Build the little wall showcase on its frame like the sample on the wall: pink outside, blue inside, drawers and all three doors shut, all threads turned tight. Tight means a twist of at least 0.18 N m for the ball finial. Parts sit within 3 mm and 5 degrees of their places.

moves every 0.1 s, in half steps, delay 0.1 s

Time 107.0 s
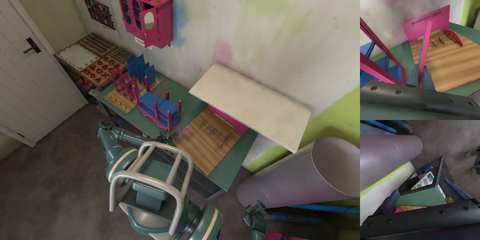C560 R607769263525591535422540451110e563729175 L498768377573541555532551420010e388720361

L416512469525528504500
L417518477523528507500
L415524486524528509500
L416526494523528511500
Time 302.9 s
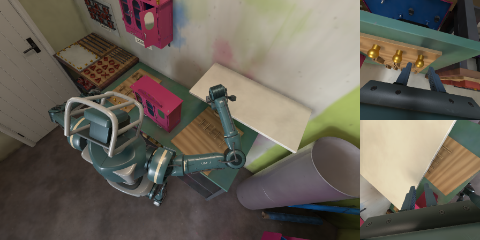C560 R553695393515591540510538408022e563679307 L348797485545565562420499560042e320721388

hold
hold
hold
L509514511
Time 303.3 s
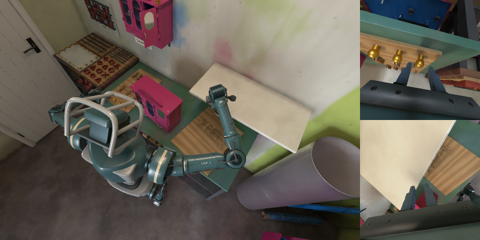C560 R553695393515591539510538408022e563679308 L348797485545565562420499560042e320721388

L520528524498500501500e529536516
L524532529e537548519
L518526525
L508516514
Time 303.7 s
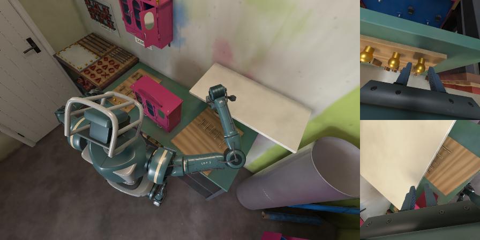C560 R553695393515591539510538408022e563679308 L352803490545565561420499560042e327729391

hold
hold
L500500500500500500480
hold
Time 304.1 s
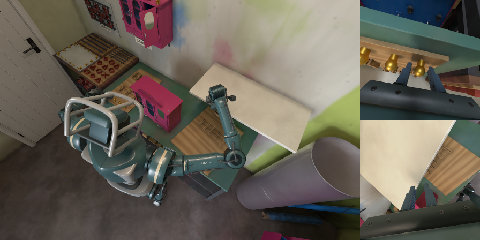C560 R553695393515591539510538408022e563679308 L352803491545565561420499560042e328730392

hold
hold
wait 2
L502500499500500500496
hold
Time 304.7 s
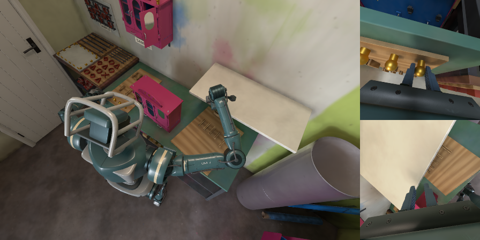C560 R553695393515591539510538408022e563679308 L352803491545565561420499560025e328730392

hold
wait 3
L498476501
L502452499
L521432488497508497500
